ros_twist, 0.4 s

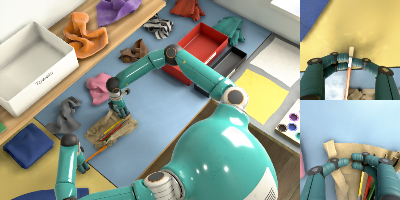R 573 -26 5, 0 0 -100, -100 1 0, 5, tips 0 -11 130, 12 11 131, -12 10 131. L 516 296 8, 1 0 -100, 99 -11 1, 5, tips 0 12 129, 12 -10 130, -12 -11 130. Base. Camera -264 627 1614, 39 -41 -82, -76 -65 -4

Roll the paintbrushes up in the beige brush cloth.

right_twist: {linear: {x: 0.000, y: 0.000, z: 0.015}, angular: {x: 0.00, y: 0.00, z: 0.00}}
right_gripper: {position: 0.004}
right_thumb: {thumb_x: 0.000, thumb_y: 0.000, thumb_z: 0.000}
right_index: {index_x: 0.000, index_y: 0.000, index_z: 0.000}
right_middle: {middle_x: 0.000, middle_y: -0.003, middle_z: -0.002}
left_twist: {linear: {x: 0.001, y: 0.006, z: 0.013}, angular: {x: 0.00, y: 0.00, z: 0.00}}
left_gripper: {position: 0.000}
left_thumb: {thumb_x: 0.000, thumb_y: 0.000, thumb_z: 0.000}
left_index: {index_x: 0.000, index_y: 0.000, index_z: 0.000}
left_middle: {middle_x: 0.000, middle_y: 0.000, middle_z: 0.000}
cmd_vel: {linear: {x: 0.000, y: 0.000}, angular: {z: 0.000}}
